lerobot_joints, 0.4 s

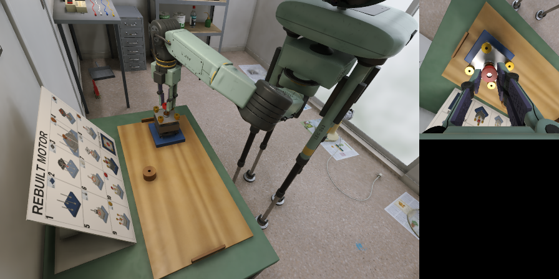R joints -13 112 78 104 66 95 70, 562 -316 171, -1 0 -100, -28 96 0, 28. Torso joints 571. Base. Camera 975 207 646, -58 -42 -69, -68 72 14
{"j1.pos": -13.3, "j2.pos": 111.9, "j3.pos": 78.4, "j4.pos": 104.1, "j5.pos": 65.6, "j6.pos": 95.1, "j7.pos": 69.9, "grip.pos": 23, "t1.pos": 570.9, "forward.pos": 0.0, "left.pos": 0.0, "turn_left.pos": 0.0}

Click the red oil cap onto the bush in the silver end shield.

{"j1.pos": -13.4, "j2.pos": 111.0, "j3.pos": 79.1, "j4.pos": 104.6, "j5.pos": 66.1, "j6.pos": 94.3, "j7.pos": 69.8, "grip.pos": 0, "t1.pos": 570.9, "forward.pos": -0.2, "left.pos": -0.1, "turn_left.pos": 0.0}
